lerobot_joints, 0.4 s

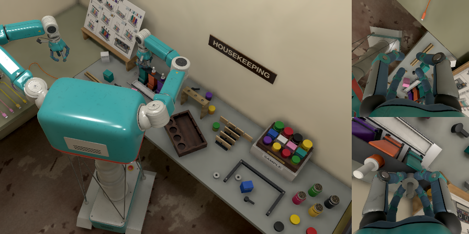R joints 83 29 -68 73 84 -91 13, 531 -90 145, 0 0 -100, 70 72 0, 24, tips 0 -18 121, 18 0 121, 0 19 121, -19 0 121. L joints 104 88 -88 122 -69 85 106, 370 321 270, -1 -1 -100, 60 80 -1, 35, tips 0 24 123, 24 0 123, 0 -24 123, -24 0 123. Torso joints 428. Base. Camera -728 -468 1545, 55 8 -83, 19 -98 4
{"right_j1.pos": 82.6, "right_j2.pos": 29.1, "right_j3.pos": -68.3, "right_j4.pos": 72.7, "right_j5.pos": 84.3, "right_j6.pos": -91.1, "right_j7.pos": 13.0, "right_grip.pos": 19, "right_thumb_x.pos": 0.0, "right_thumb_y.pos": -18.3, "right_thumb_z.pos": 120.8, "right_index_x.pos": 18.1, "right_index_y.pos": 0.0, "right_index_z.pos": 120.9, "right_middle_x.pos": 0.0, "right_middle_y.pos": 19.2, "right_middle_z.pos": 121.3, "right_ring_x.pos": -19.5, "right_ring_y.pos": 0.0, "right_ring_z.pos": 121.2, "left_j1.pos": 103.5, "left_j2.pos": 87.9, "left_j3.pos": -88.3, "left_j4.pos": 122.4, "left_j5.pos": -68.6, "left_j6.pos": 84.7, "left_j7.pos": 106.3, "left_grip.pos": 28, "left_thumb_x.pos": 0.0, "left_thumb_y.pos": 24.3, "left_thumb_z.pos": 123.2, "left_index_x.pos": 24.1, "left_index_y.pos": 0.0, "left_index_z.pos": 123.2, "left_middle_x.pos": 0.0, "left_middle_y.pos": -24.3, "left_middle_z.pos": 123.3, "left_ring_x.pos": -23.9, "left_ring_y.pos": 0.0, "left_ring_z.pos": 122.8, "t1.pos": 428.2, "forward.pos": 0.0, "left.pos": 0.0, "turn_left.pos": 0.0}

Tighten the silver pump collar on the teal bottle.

{"right_j1.pos": 82.5, "right_j2.pos": 29.0, "right_j3.pos": -68.3, "right_j4.pos": 72.7, "right_j5.pos": 84.3, "right_j6.pos": -91.1, "right_j7.pos": 24.2, "right_grip.pos": 7, "right_thumb_x.pos": 0.0, "right_thumb_y.pos": 6.2, "right_thumb_z.pos": 104.1, "right_index_x.pos": -16.7, "right_index_y.pos": 0.0, "right_index_z.pos": 93.1, "right_middle_x.pos": 0.0, "right_middle_y.pos": -17.5, "right_middle_z.pos": 91.6, "right_ring_x.pos": 17.0, "right_ring_y.pos": 0.0, "right_ring_z.pos": 92.4, "left_j1.pos": 103.5, "left_j2.pos": 87.9, "left_j3.pos": -88.3, "left_j4.pos": 122.6, "left_j5.pos": -68.7, "left_j6.pos": 84.6, "left_j7.pos": 106.4, "left_grip.pos": 28, "left_thumb_x.pos": 0.0, "left_thumb_y.pos": 24.4, "left_thumb_z.pos": 123.2, "left_index_x.pos": 24.2, "left_index_y.pos": 0.0, "left_index_z.pos": 123.2, "left_middle_x.pos": 0.0, "left_middle_y.pos": -24.4, "left_middle_z.pos": 123.2, "left_ring_x.pos": -24.0, "left_ring_y.pos": 0.0, "left_ring_z.pos": 122.8, "t1.pos": 429.2, "forward.pos": -0.2, "left.pos": 0.0, "turn_left.pos": 0.0}
